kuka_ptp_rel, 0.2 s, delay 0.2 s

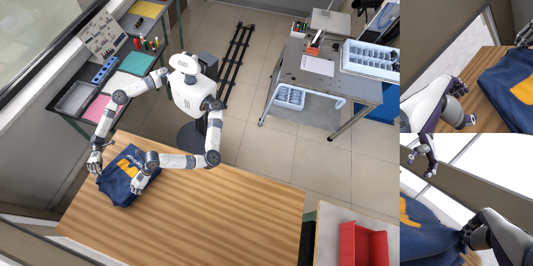R joints 88 22 -120 42 53 40 54, 815 -97 112, 52 61 -59, 38 45 81, 0, tips 15 39 125, 22 52 126, 4 50 125, -13 47 122, -27 49 110. L joints 87 35 -65 82 59 -80 39, 699 184 202, 7 -3 -100, -99 7 -8, 51, tips 14 -14 124, 21 -80 125, 4 -80 125, -13 -80 121, -28 -82 110. Torso joints 574. Base. Camera 703 627 1333, -36 -31 -88, -64 77 -1

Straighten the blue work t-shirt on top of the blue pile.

R: PTP_REL {A1 0.02, A2 0.02, A3 0.02, A4 0.07, A5 0.01, A6 -0.04, A7 -0.04}
L: PTP_REL {A1 -3.14, A2 2.02, A3 1.89, A4 0.55, A5 0.77, A6 8.25, A7 -4.75}
L: GRIP(52.5)
L: SET_index({index_x 0.0, index_y -1.2, index_z 0.0})
L: SET_ring({ring_x 0.0, ring_y -1.2, ring_z 0.0})
